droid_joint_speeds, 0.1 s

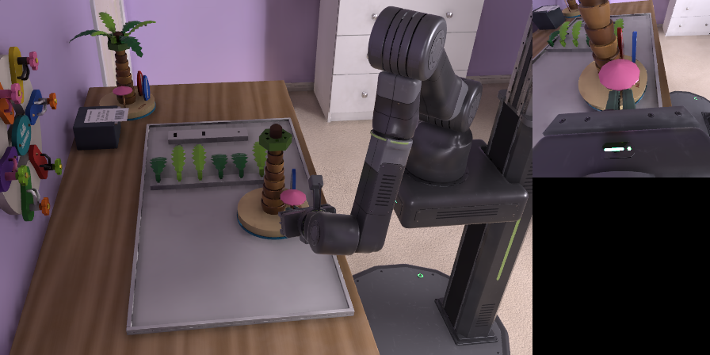R joints -49 61 101 -46 75 -13, 432 125 62, 16 -88 -45, -98 -18 -1, 4. Torso joints 436. Base. Camera 625 1091 838, -11 -81 -57, -99 12 2

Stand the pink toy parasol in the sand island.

[-0.01, 0.02, 0.00, 0.01, -0.01, 0.02, 1.00, 0.000, 0.000, 0.000, 0.00]
